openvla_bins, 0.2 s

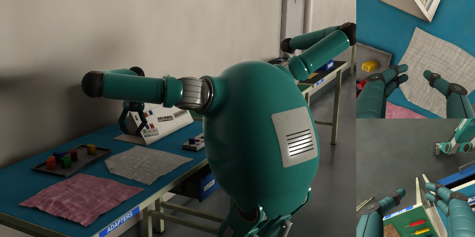R 509 -106 2147, 2 96 27, -80 18 -57, 40, tips 0 -29 145, 12 28 146, -12 28 146. L -192 50 1908, -9 96 28, 98 14 -16, 31, tips 0 25 145, 12 -23 146, -12 -23 147. Base. Camera 1481, -2 -96 -28

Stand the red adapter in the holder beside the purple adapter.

128 128 128 128 128 128 81 128 128 128 128 128 128 128 128 128 87 132 117 129 118 129 62 128 128 128 128 128 128 128 128 128 128 128 128
